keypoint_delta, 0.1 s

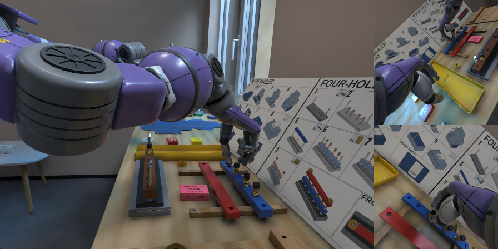R 126 183 537, 0 100 0, 95 0 31, 20, tips 15 29 124, 24 64 125, 6 65 125, -10 40 66. L -89 114 765, 0 100 0, -96 0 28, 36, tips 15 -21 124, 24 -72 125, 6 -72 125, -10 -40 66. Base. Camera 247, 1 19 98, 100 -4 0

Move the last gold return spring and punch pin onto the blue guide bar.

R483470504496500499504500502t500499500i500499500m500500500r500500500 L500500500496500501505500499t500500500i500499500r500500500 B500500500
